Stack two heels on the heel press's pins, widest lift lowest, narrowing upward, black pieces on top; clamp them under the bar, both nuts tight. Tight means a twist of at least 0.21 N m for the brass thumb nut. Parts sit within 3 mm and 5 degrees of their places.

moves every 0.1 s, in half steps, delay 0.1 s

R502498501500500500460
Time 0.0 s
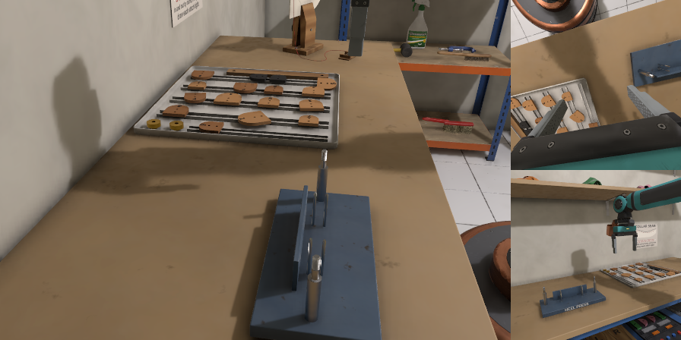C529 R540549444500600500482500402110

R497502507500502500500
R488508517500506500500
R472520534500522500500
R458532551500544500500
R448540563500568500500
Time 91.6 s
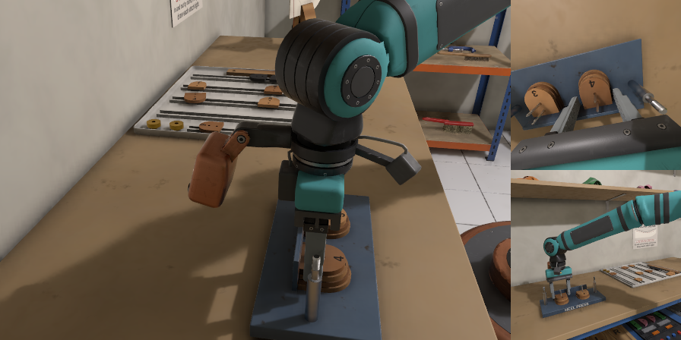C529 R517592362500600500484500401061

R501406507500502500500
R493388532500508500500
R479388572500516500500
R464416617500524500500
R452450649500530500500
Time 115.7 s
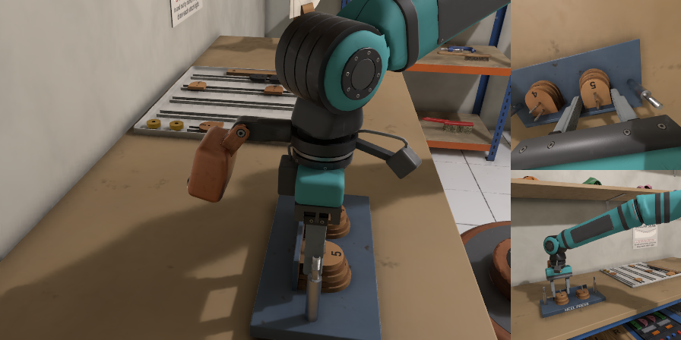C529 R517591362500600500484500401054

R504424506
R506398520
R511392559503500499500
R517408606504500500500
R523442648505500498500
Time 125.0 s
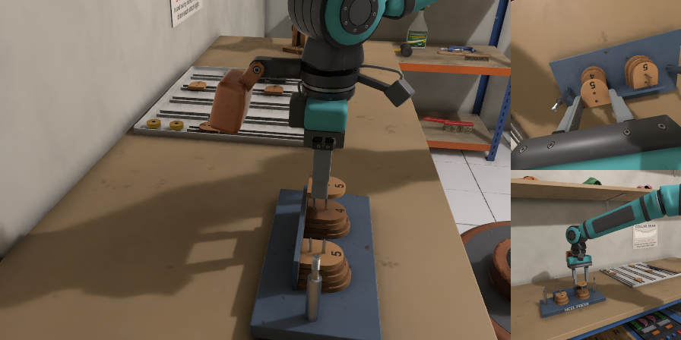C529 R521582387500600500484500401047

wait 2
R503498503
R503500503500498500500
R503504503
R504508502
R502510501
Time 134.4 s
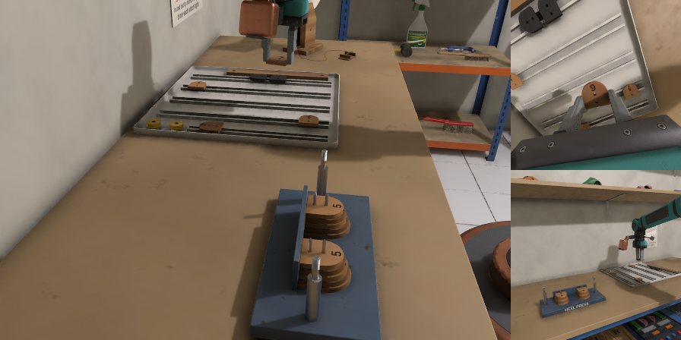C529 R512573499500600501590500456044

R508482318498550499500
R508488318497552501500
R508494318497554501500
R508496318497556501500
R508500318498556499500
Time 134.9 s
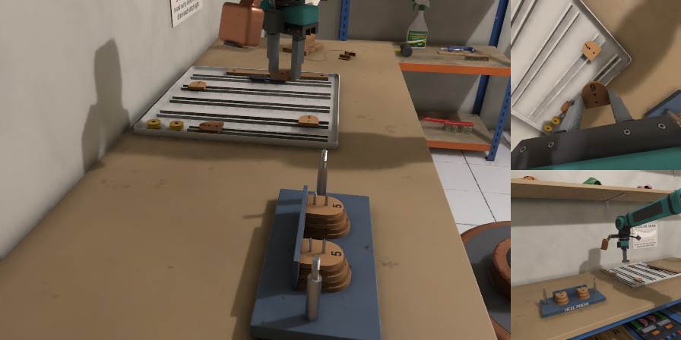C529 R513570463500600501568500427044

R508500318498556499500
R508500318500556500500
R508498318499556502500
R506498317499554502500
R508500318497552501500
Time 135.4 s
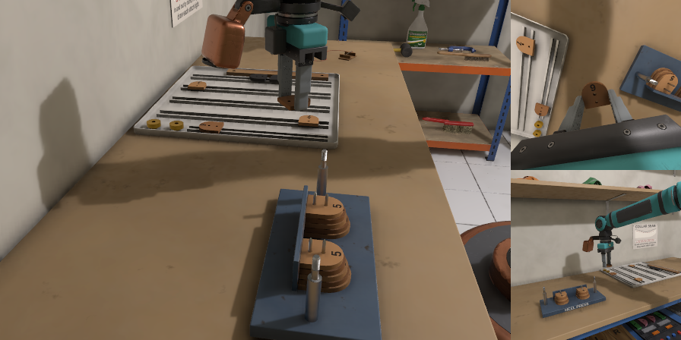C529 R515570426500600501534501406044

R508500318497550501500
R508500318497548501500
R508500318498546499500
R508502318498542499500
R508502318498538499500
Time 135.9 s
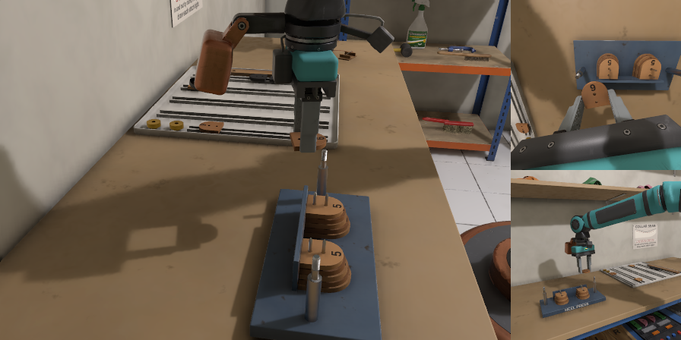C529 R516570389500600501501501400044

R507518335498532499500
R507544361498526499500
R504564401
R503568443497510501500
R502552477
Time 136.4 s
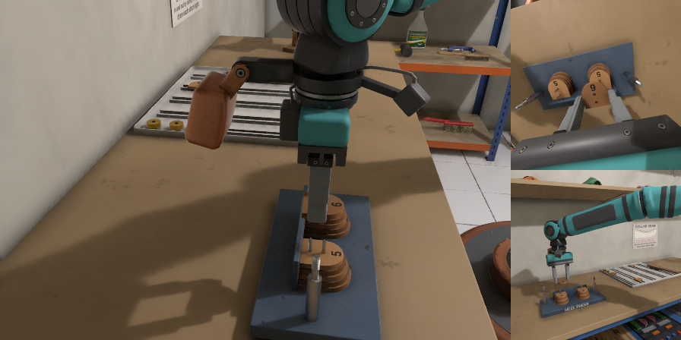C529 R517579362501600500485501401044

R502528495499502502500
hold
hold
hold
hold
R502496501
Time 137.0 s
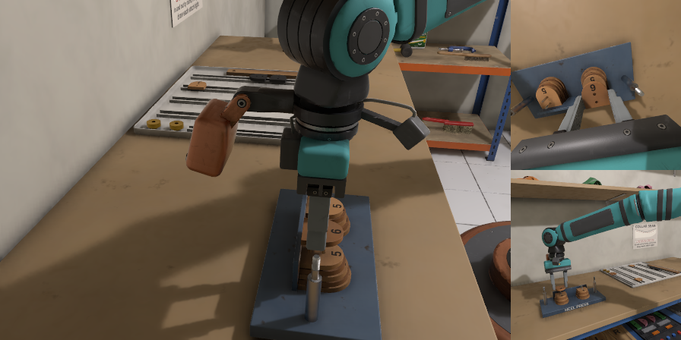C529 R517583361500600500484500401044

hold
R503496503
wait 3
R501500503
R501504503
R501508503
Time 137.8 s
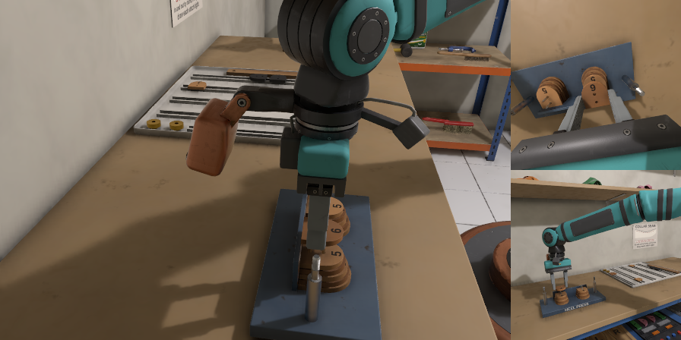C529 R517583362500600500484500401044

R504510502
R504510502
R504512502
R502512501
R501514503
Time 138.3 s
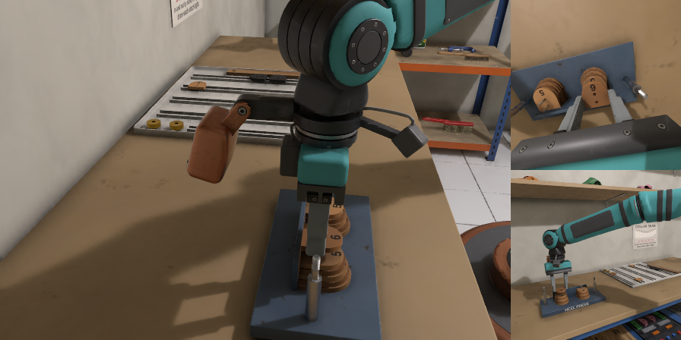C529 R517586361500600500484500401044

R501512503
R504512502
R504512502
R504510502
R501506503
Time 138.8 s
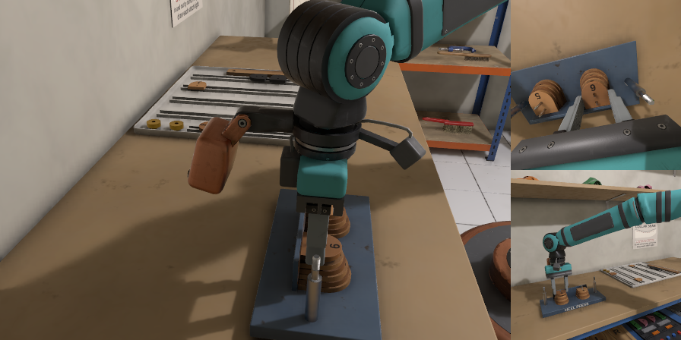C529 R518589361500600500484500401044

hold
R501498503
hold
hold
R501498503500500500512
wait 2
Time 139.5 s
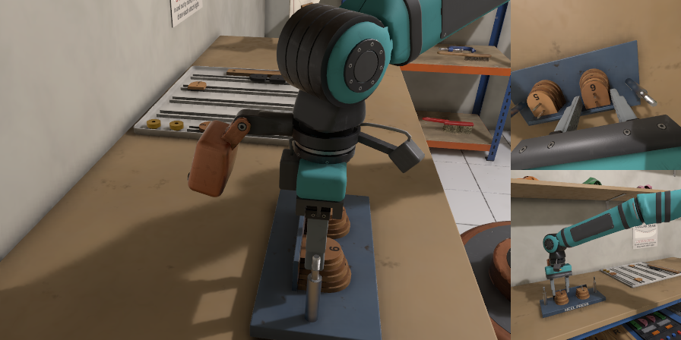C529 R517589362500600500484500401056

hold
R504486502
R504470502
R501440507500494500500
R497408516500482500500
R486398546500462500500
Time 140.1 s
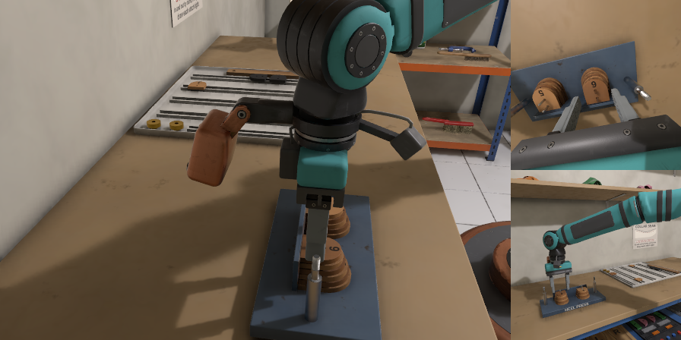C529 R517582362500600500487500401056

R471410590500438500500
R458440626500420500500
R452470643500408500500
R454486639500404500500
R456494634500402500500
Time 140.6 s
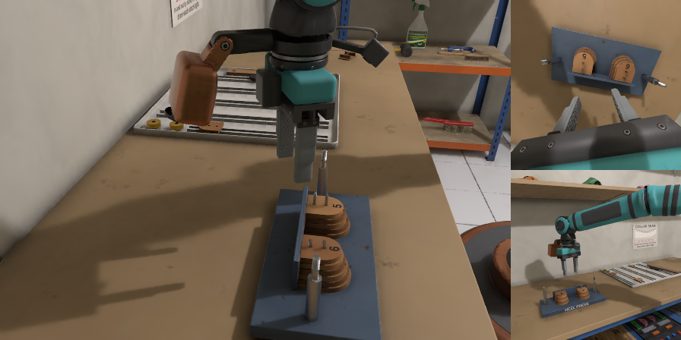C529 R509571384500600500539500408056

R460496626500402500500
R461498623500402500500
R463498619500402500500
R462498617502402501500
R463498615502402501500
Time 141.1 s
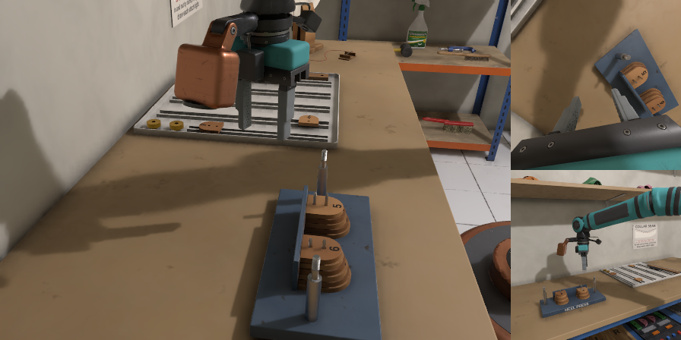C529 R501570409500600500589499454056

R463498613502402501500
R463498613500402500500
R463500615500402500500
R462502617500402500500
R463506619500402500500
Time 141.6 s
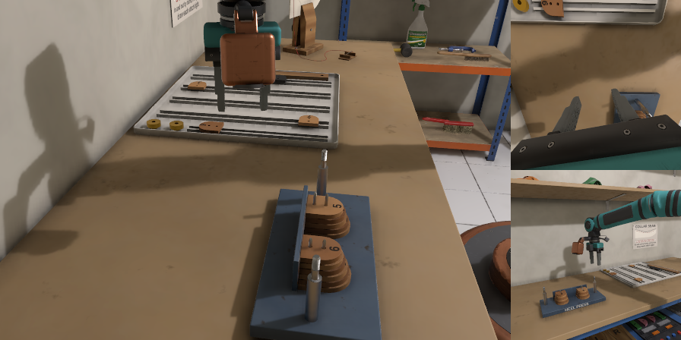C529 R493571432500600500598500522056

R462510621500402500500
R460516626502402501500
R457526632502402501500
R454538639502402501500
R456556636502408501500
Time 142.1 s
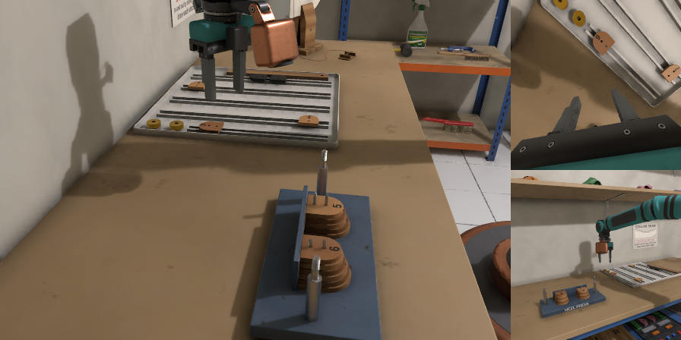C529 R484575458500600499561500580056

R460576620502420501500
R472582588502442501500
R483574554502466501500
R493552525
R499528508
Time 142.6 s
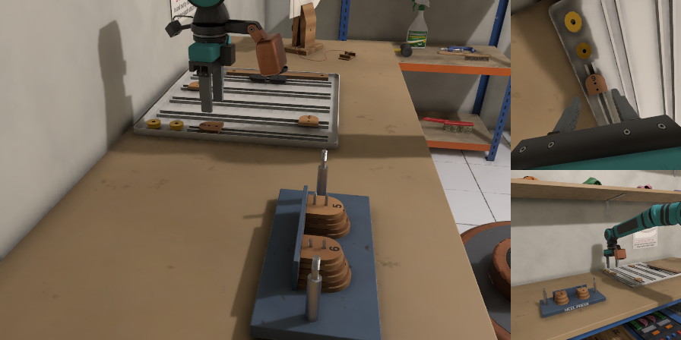C529 R478590475500600500525500597056

hold
R502502501500500500500
hold
hold
R503514499
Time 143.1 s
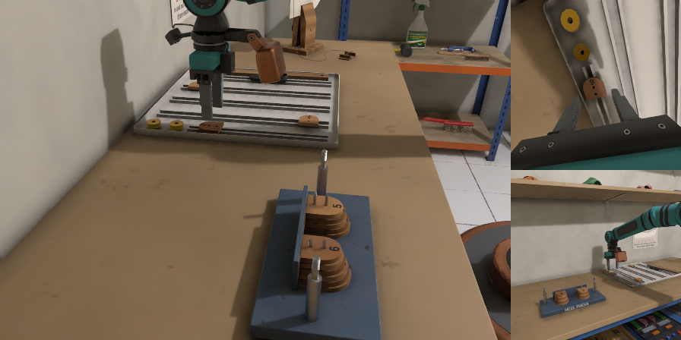C529 R478592475500600500525500597056

R503530497
R503538497
R503534499
R503522499
R502514501
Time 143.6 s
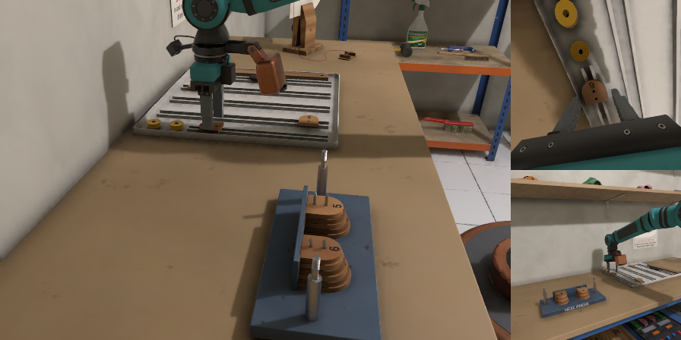C529 R478598475500600500525500597056

hold
hold
hold
hold
R503496499500500500483
hold
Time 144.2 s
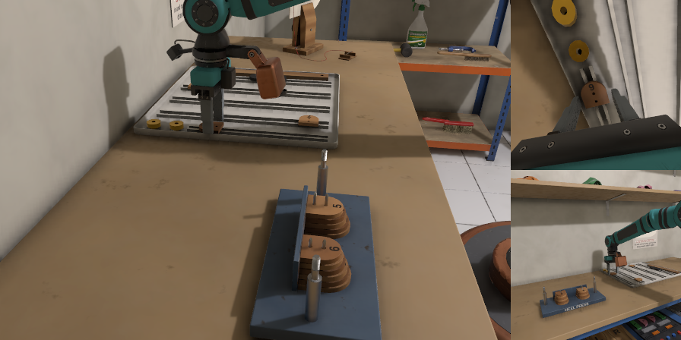C529 R478599475500600500525500597052

hold
R502498501
R502490501
R502474501500500500491
R505444493500510500500
R510412482500530500500
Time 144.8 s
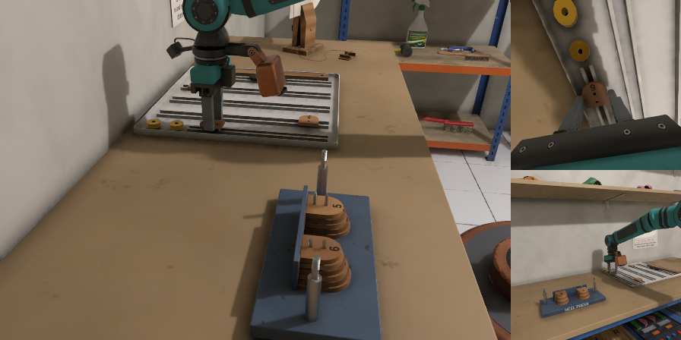C529 R478596475500600500525500597044

R520394461500554500500
R531392439500576500500
R541408422500588500500
R548428412500594500500
R547448407500594500500
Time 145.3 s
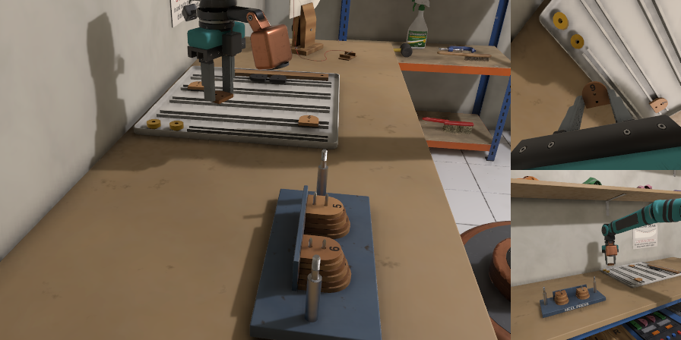C529 R484577463500600501569500573044

R547462409500596500500
R546472411499596502500
R545478413497596501500
R547482414497596501500
R544488415497596501500
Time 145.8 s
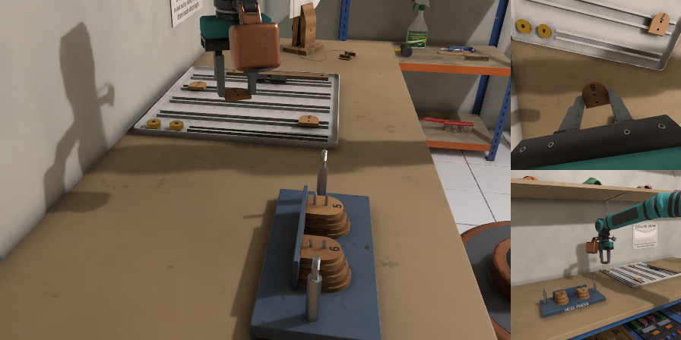C529 R493571445500600500599500513044

R546492415500596500500
R544494415500596500500
R544496415500596500500
R546496415499596502500
R547496414499596502500
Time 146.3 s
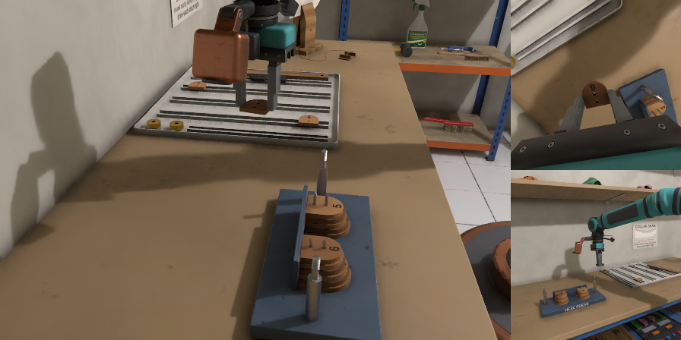C529 R502571427500600501585500448044

R548496412499596502500
R548498405498596499500
R550496402498596499500
R555496395499596502500
R559498386499596502500
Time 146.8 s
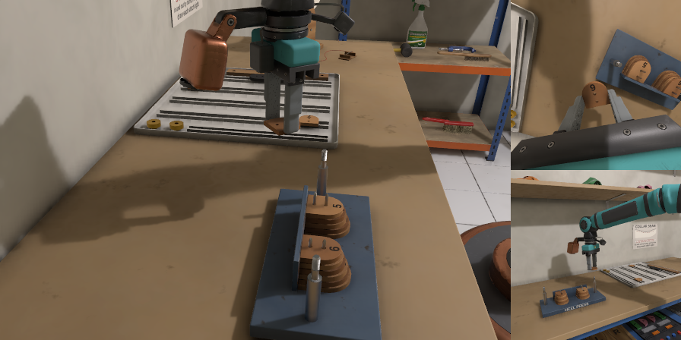C529 R511571408500600500533500406044

R561514387500588500500
R556540393498574499500
R543558418498552499500
R529560449
R514546478
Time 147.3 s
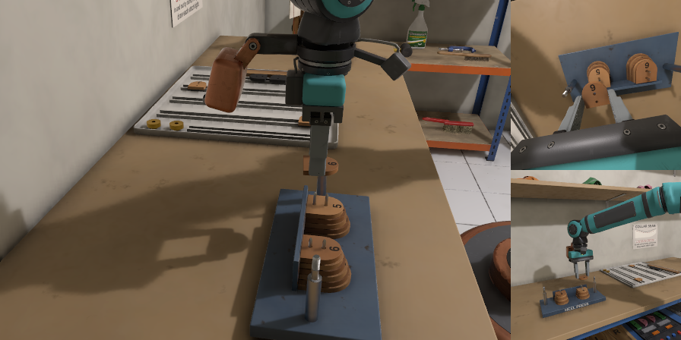C529 R521578388500600500485500401044

R507526494
hold
hold
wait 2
R502498501500502500500
R502502501500504500500
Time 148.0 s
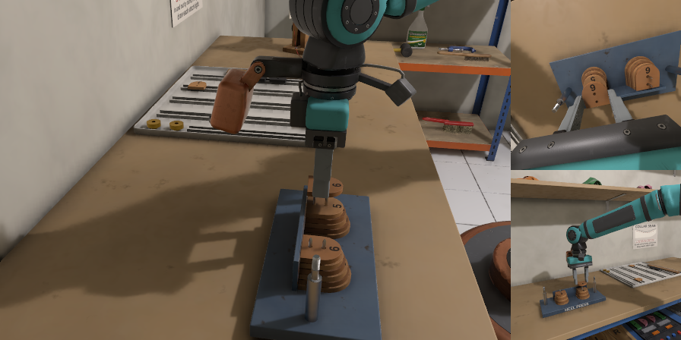C529 R522582387500600500484500401044

R502506501
R504510502
R504510502
R504512502
R502512501
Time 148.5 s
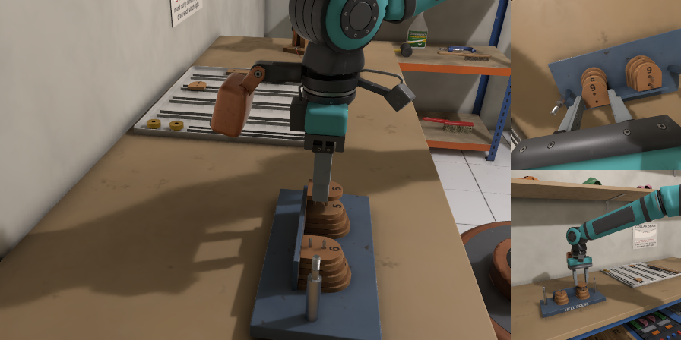C529 R522584387500600500483500402044

R502512501
R502512501
R502512501
R502512501
R502510501
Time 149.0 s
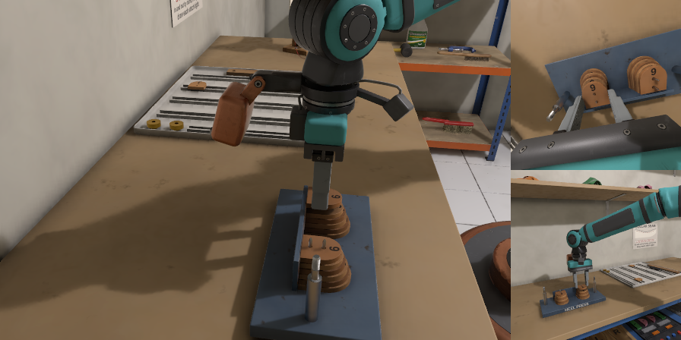C529 R522587387500600500483500402044

R502506501
hold
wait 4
R504500502
hold
hold
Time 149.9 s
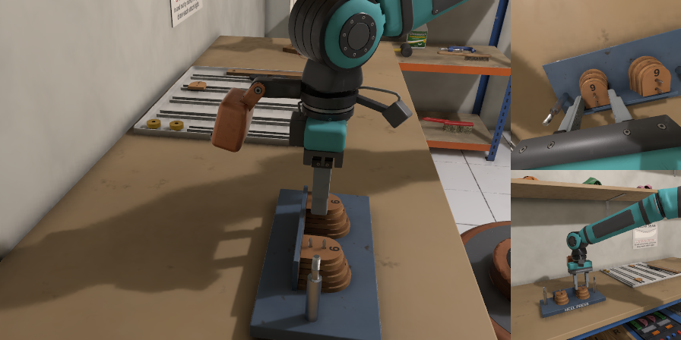C529 R522589387500600500483500402044

R504500502500500500510
R502500501500500500508
hold
hold
R503494503
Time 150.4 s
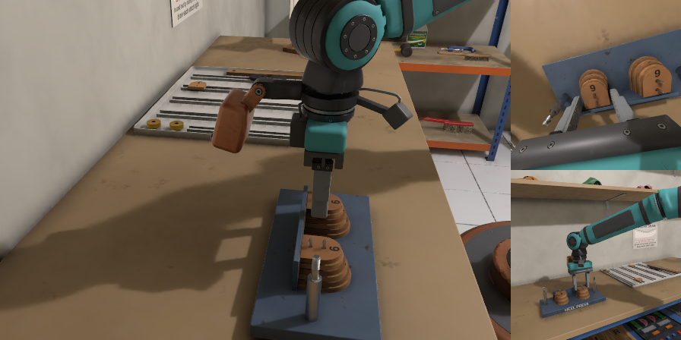C529 R522589387500600500483500401052

R503480503
R503458503500498500500
R502426514500492500500
R503402532500482500500
R507406579500466500500
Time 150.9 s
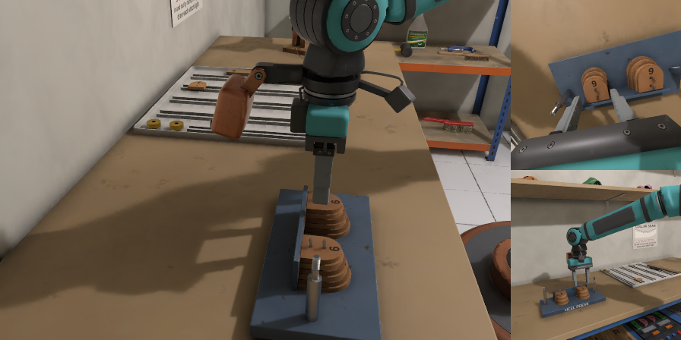C529 R522580389500600500486500401052

R509426624500450500500
R512458661500434500500
R514480677500424500500
R514492681500418500500
R515498684500412500500
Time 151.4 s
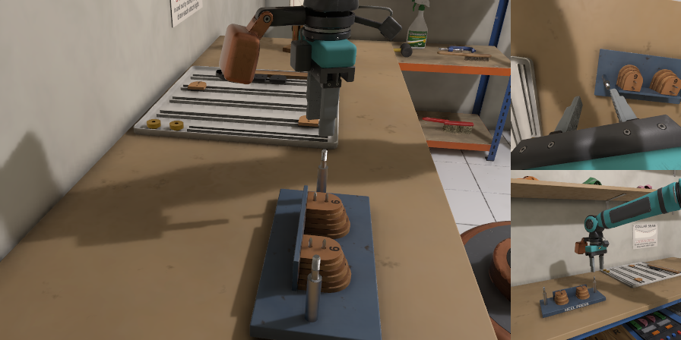C529 R524571418500600499530499405052

R515500686502410501500
R515504686502408501500
R513510685502410501500
R514520683502412501500
R513536678502418501500
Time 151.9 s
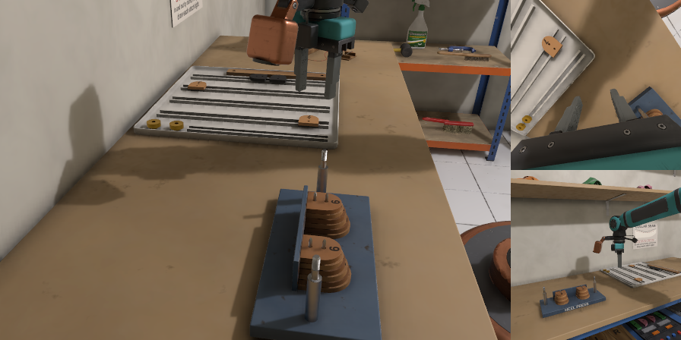C529 R526572455500600499581500441052

R513554670502424501500
R512578643503438499500
R508592611503452499500
R505588568503470499500
R504572535
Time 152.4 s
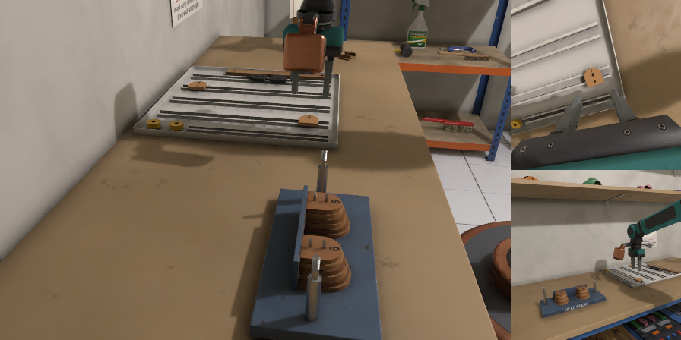C529 R528587482500600499598500480052

R502544514502494501500
hold
hold
hold
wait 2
R501498498
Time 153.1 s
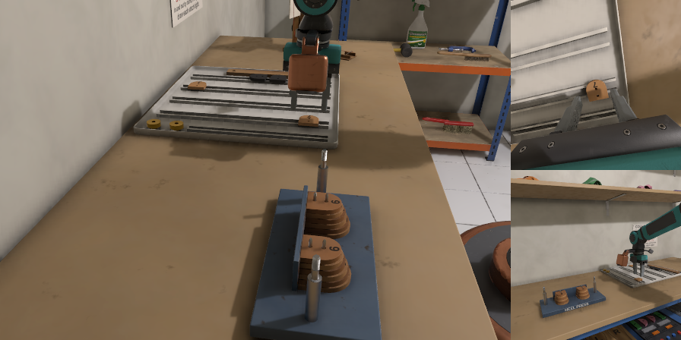C529 R528593484500600500599500483052

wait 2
R502512495500498500500
R503526493
R503536493
R504536495500498500500
R503526499
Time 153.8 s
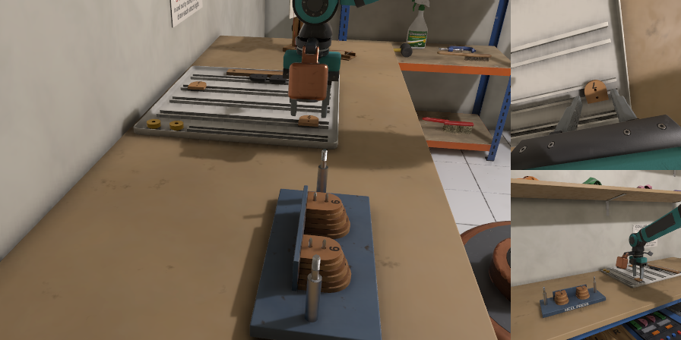C529 R528598483500600500599500484052

R503516499
R502508501
hold
hold
hold
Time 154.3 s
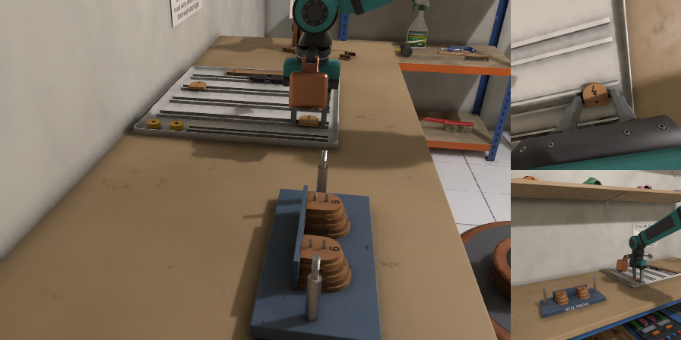C529 R528600483500600500599500484052

R503496499500500500484
hold
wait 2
R500496500500500500491
R500482500
R501462498500502500500
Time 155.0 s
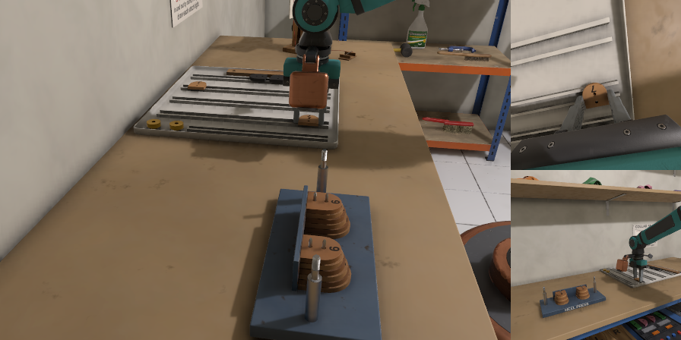C529 R528600483500600500599500484041

R501430487500508500500
R500404470500516500500
R495390432500528500500
R492392398500540500500
R488408364500550500500
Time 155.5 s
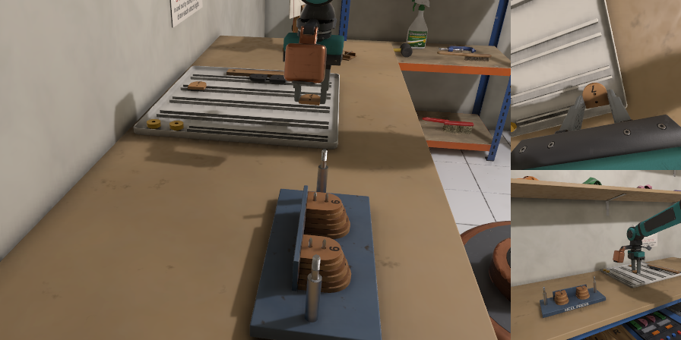C529 R527582475500600500596500471041

R488426344500556500500
R486448332499562502500
R487464326497568501500
R486476323497572501500
R484484323497574501500
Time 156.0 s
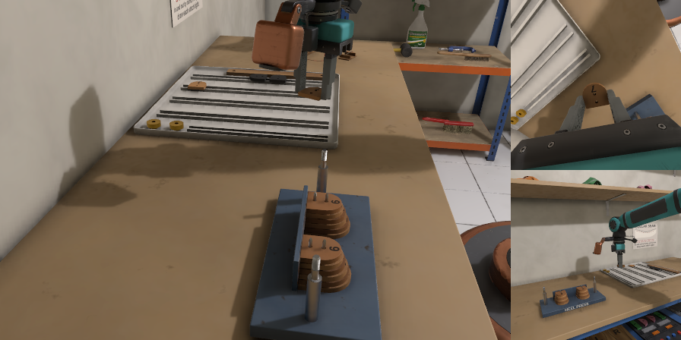C529 R524571442500600501574500433041

R485492321497574501500
R485496321497574501500
R487498322498574499500
R487500322500572500500
R486500323500568500500
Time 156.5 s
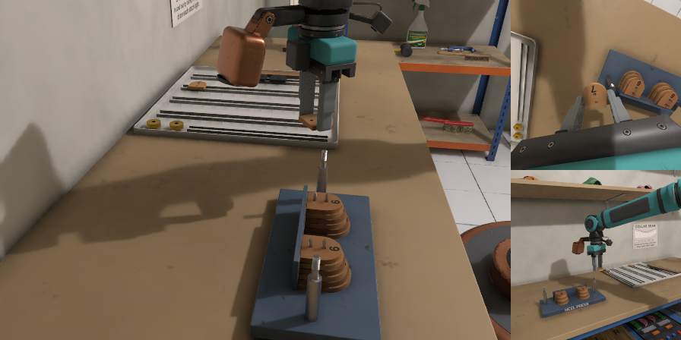C529 R521570406500600501531500405041

R486500323499564502500
R486502323497558501500
R486508328497552501500
R488534353498540499500
R491558387498528499500
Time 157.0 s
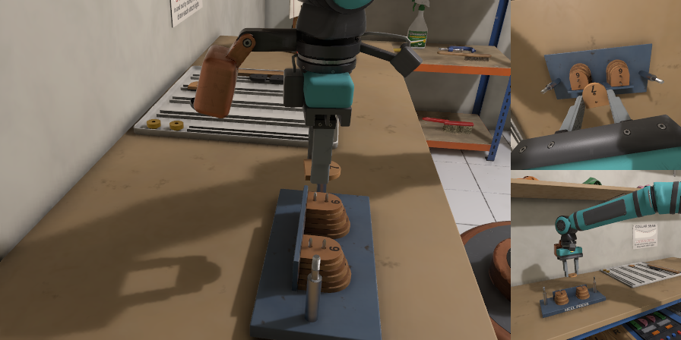C529 R518572370500600501491501400041

R496568430498516499500
R497560466
R501536487
hold
hold
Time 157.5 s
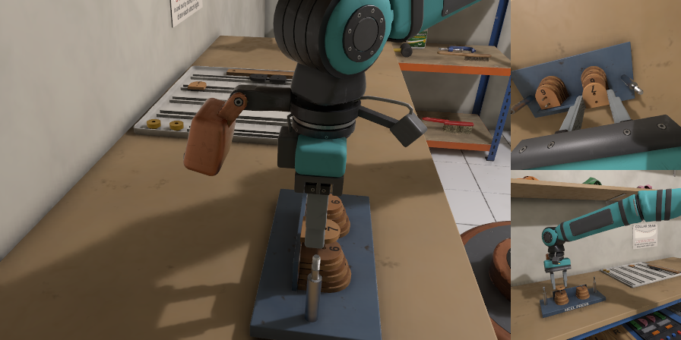C529 R517583361501600500484500401041

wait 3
R503498503
hold
hold
R503496503
hold
hold
R502498501
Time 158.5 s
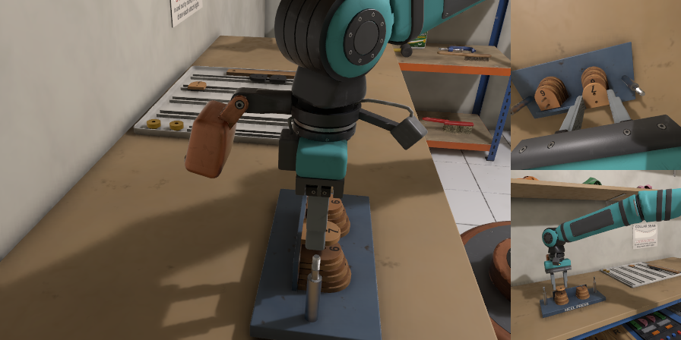C529 R517583362501600500484500401041

R502500501
R502504501
R502506501
R502508501
R502510501
R502510501
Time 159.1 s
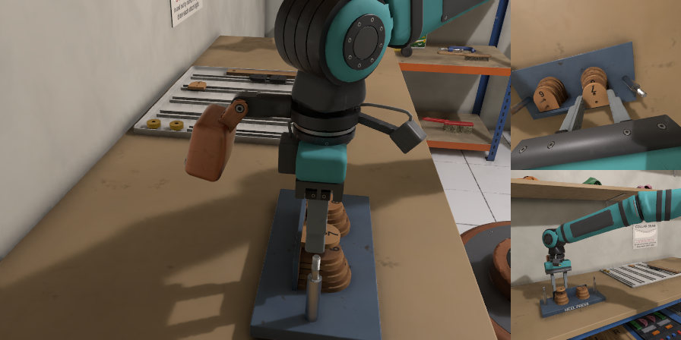C529 R517585361501600500484500401041

R504510502
R504510502
R504510502
R502508501
hold
